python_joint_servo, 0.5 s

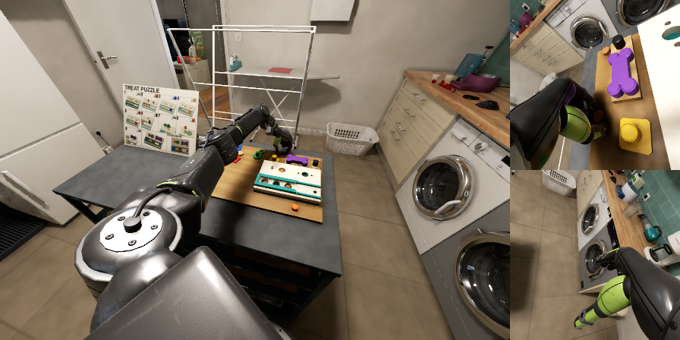R joints 9 129 19 115 -62 64 -145, 385 -306 345, 0 0 -100, 100 0 0, 96, tips 15 -12 123, 21 106 124, 4 106 125, -13 107 122, -28 104 102. L joints 75 40 -57 26 98 -67 -61, 643 434 27, 3 -2 -100, -80 60 -4, 14, tips 15 -27 124, 15 -67 125, 6 -43 74, -10 -40 66, -21 -39 60. Torso joints 352. Base. Head 45 42. Camera 79 59 508, 53 53 -67, 71 -71 0
right.servo_j([0.160, 2.258, 0.337, 2.011, -1.089, 1.124, -2.528])
right.gripper.move(0.096)
right.move_thumb(0.015, -0.012, 0.123)
right.move_index(0.021, 0.106, 0.124)
right.move_middle(0.004, 0.106, 0.125)
right.move_ring(-0.013, 0.107, 0.122)
right.move_little(-0.028, 0.104, 0.102)
left.servo_j([1.300, 0.698, -1.002, 0.456, 1.715, -1.173, -1.071])
left.gripper.move(0.014)
left.move_thumb(0.015, -0.027, 0.124)
left.move_index(0.015, -0.067, 0.125)
left.move_middle(0.006, -0.043, 0.074)
left.move_ring(-0.010, -0.040, 0.066)
left.move_little(-0.021, -0.039, 0.060)
torso.move(0.352)
base.move(0.000, 0.000, 0.000)
head.move(0.785, 0.733)

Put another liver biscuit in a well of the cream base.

right.servo_j([0.164, 2.257, 0.337, 2.012, -1.089, 1.126, -2.528])
left.servo_j([1.333, 0.778, -1.038, 0.624, 1.712, -1.203, -0.945])
left.gripper.move(0.004)
left.move_thumb(0.015, -0.032, 0.124)
left.move_index(0.016, -0.059, 0.125)
left.move_middle(0.006, -0.043, 0.075)
left.move_ring(-0.011, -0.040, 0.066)
left.move_little(-0.021, -0.039, 0.059)
head.move(0.783, 0.733)
